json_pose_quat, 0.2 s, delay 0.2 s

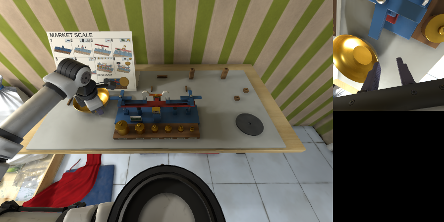R 622 288 121, 21 14 -97, -78 -58 -25, 35. Base. Head 0 52. Camera 245 0 585, 61 0 -79, 0 -100 0
{"arm": {"position": [0.622, 0.288, 0.121], "rotation": [0.110, -0.885, 0.447, -0.063], "gripper": 0.035}, "base": [0.000, 0.000, 0.000], "head": [-0.002, 0.909]}

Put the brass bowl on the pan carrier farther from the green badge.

{"arm": {"position": [0.651, 0.338, 0.108], "rotation": [0.154, -0.821, 0.541, -0.104]}, "head": [-0.003, 0.909]}
